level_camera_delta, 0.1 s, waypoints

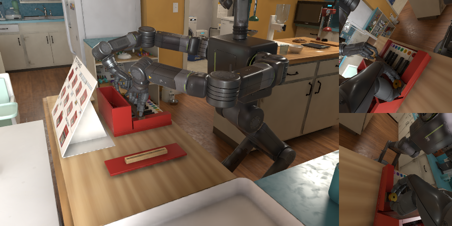R -222 462 1219, -9 99 -14, 100 9 2, 18, tips 12 29 124, 24 62 125, 6 62 123, -10 40 65, -21 39 59. L -115 462 1008, -13 99 -11, 13 -9 -99, 20, tips 15 -30 124, 24 -65 125, 6 -66 125, -10 -41 66, -22 -39 59. Base. Camera 1416, 0 42 91, 100 -1 0

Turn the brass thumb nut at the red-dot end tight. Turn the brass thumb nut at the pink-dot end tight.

R501499500499587501483t509539482i497479492m499485493r500500496l501500496 L500500501500586500483t503471488i498514495m499516493r500500495l501500496 B500500500
